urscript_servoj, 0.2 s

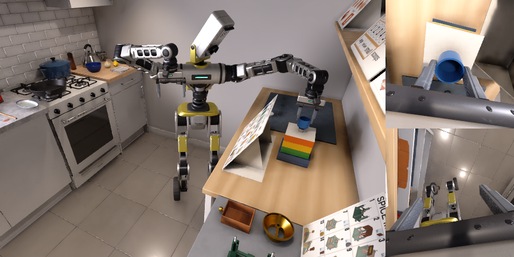R joints 137 43 -106 107 -54 97 -119, 364 -173 1185, 0 0 -100, 0 -100 0, 110. L joints -54 129 51 59 -67 94 -31, 504 459 1103, -1 0 -100, -53 -85 0, 51. Torso joints 428. Base. Camera 1391 -141 1632, -84 6 -53, 7 100 0
servoj([2.3861, 0.7591, -1.8524, 1.8618, -0.9349, 1.6967, -2.0827]) # right
rq_move(0) # right
servoj([-0.9467, 2.2504, 0.8862, 1.0268, -1.1637, 1.6327, -0.5434]) # left
rq_move(138) # left
set_torso([0.428])
set_base([0.000, 0.000, 0.0000])

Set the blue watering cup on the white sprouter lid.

servoj([-0.9503, 2.2447, 0.8828, 1.0368, -1.1651, 1.6222, -0.5396]) # left
rq_move(161) # left
set_base([0.000, 0.000, -0.0005])
